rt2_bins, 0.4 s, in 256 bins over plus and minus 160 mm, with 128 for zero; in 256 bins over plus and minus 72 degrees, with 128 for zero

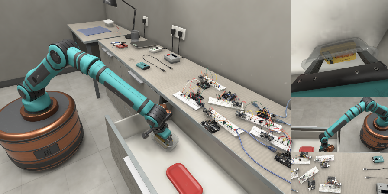R 1061 -166 23, 16 25 -95, -83 56 1, 104. Camera 1127 -807 756, -21 79 -57, 97 25 0

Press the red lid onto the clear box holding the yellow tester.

0 129 127 160 127 128 130 14
